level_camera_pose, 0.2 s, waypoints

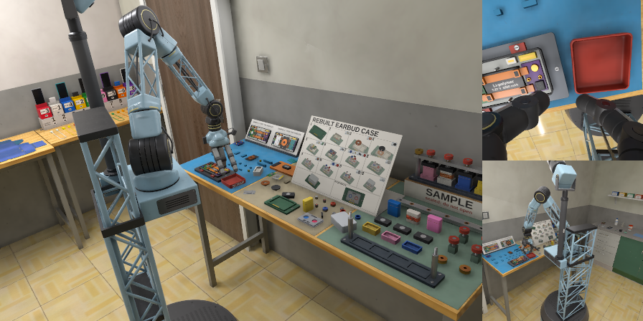R -190 763 1699, 0 100 1, 38 1 -92, 31, tips 0 -28 176, 30 124 157, 0 26 178, -30 124 157. Camera 851, -5 41 91, 99 12 0
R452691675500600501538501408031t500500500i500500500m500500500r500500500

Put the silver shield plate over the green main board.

R462691662500600500519500402025t500503499i500499501m500496500r500499501
